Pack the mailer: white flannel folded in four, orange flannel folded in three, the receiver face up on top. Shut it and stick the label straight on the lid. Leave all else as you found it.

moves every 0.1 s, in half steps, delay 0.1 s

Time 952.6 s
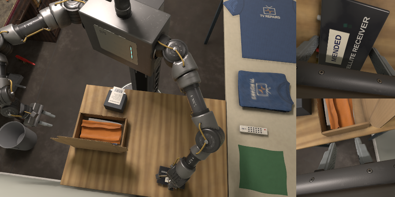C567 R372772332555583493487500401040e334689397 L535824262500600500522500597110e563710295

hold
hold
hold
hold
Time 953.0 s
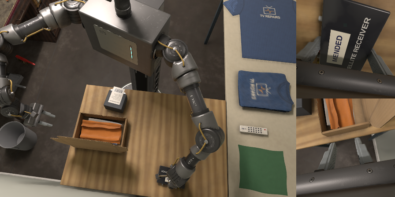C567 R372772332555583493487500401040e334689397 L535824262500600500522500597095e563710295

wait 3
L501492502
L499480504e505482496
L495464512500498500500
L489452526500494500500
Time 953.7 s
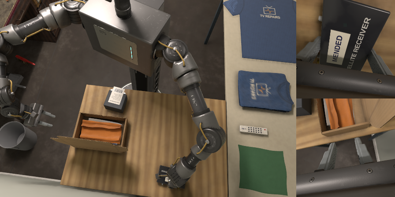C567 R372772332555583493487500401040e334689397 L534820263500600500522500598095e565707295

L478438546500492500500
L470434561500490500500
L462440577500490500500
L453450590502490501500
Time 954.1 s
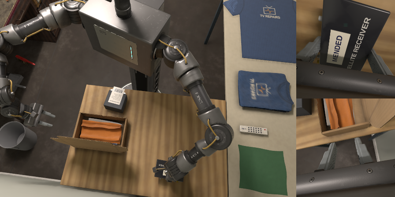C567 R372772332555583493487500401040e334689397 L529808275500600499515501599095e572701297

L448460596e499486498
L445466599502498499500e483492490
L444472601e468496484
L441474598e455502480
